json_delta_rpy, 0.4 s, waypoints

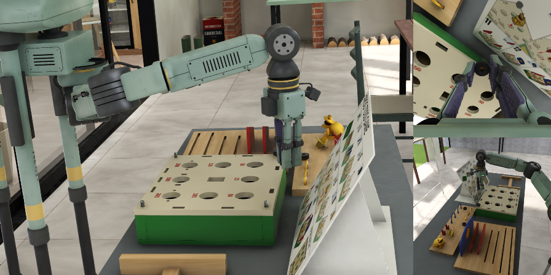R 756 -253 136, 0 0 -100, 60 -80 0, 26. Base. Camera 876 -1640 611, -20 94 -29, 98 18 -7

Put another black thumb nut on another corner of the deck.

{"arm": {"position": {"x": -25.1, "y": -100.4, "z": 8.3}, "rotation": {"roll": -0.3, "pitch": 0.2, "yaw": 15.2}, "grip": 0.00}, "base": {"forward": 0.1, "left": 0.0, "turn_left": 0.0}}
